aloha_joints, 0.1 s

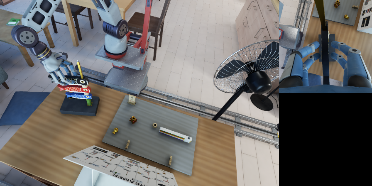R joints 15 24 99 23 74 -39, 798 -34 245, -15 44 -89, 97 25 -4, 31, tips 19 -23 147, 18 23 147, -18 23 146, -18 -23 147. Torso joints 331. Base. Camera 1245 403 854, -62 -12 -78, -30 95 9
[0.265, 0.423, 1.732, 0.410, 1.291, -0.687, 0.24, 0.019, -0.023, 0.147, 0.018, 0.023, 0.147, -0.018, 0.023, 0.146, -0.018, -0.023, 0.147, 0.331, 0.000, 0.000, 0.000]

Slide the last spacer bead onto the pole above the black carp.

[0.271, 0.417, 1.708, 0.405, 1.319, -0.680, 0.27, 0.019, -0.026, 0.147, 0.018, 0.026, 0.147, -0.018, 0.026, 0.146, -0.018, -0.026, 0.147, 0.331, 0.000, 0.000, 0.000]
